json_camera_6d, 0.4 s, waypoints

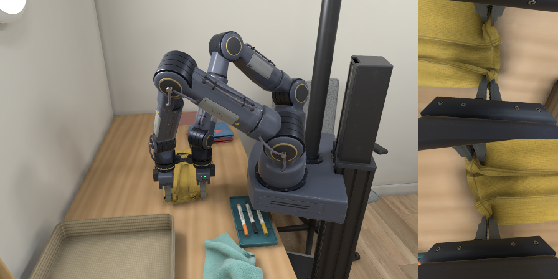R -22 196 1135, 2 90 44, -8 -44 89, 5. L -147 206 1119, 2 90 44, 9 44 -89, 5. Base. Camera 1473, -2 -90 -44
{"right": {"position": [-0.022, 0.196, 1.135], "rotation": [-0.996, 0.058, -0.065, -0.084, -0.439, 0.894], "gripper": 0.005}, "left": {"position": [-0.147, 0.206, 1.119], "rotation": [0.996, -0.057, 0.069, 0.087, 0.440, -0.894], "gripper": 0.005}, "base": [0.000, 0.000, 0.000]}

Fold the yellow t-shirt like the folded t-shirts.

{"right": {"position": [-0.024, 0.162, 1.130], "rotation": [-0.996, 0.059, -0.065, -0.084, -0.439, 0.895], "gripper": 0.000}, "left": {"position": [-0.148, 0.173, 1.116], "rotation": [0.996, -0.054, 0.069, 0.086, 0.437, -0.895], "gripper": 0.000}, "base": [0.000, 0.000, -0.001]}
